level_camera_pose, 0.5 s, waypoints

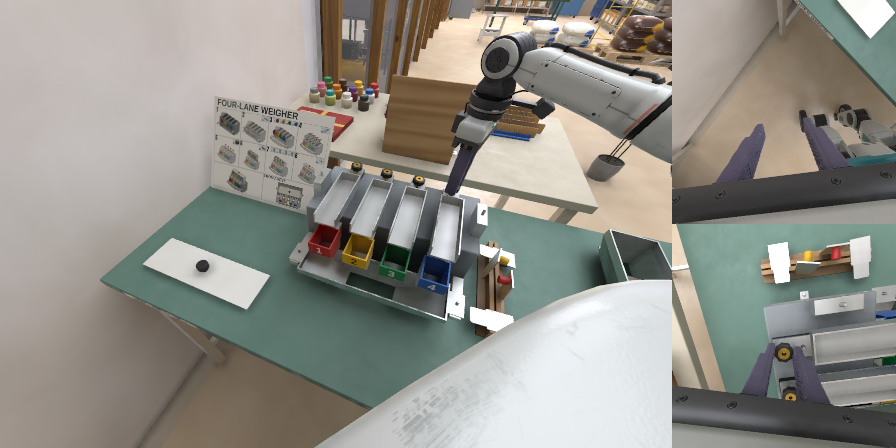R 277 373 483, 0 100 0, -62 0 -79, 29. L -412 270 -11, 0 100 0, 89 0 46, 61. Base. Head -27 46. Camera 1361, 0 72 69, 100 0 0
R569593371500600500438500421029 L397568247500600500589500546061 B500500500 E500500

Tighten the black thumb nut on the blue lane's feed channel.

R569593371500600500440500420040
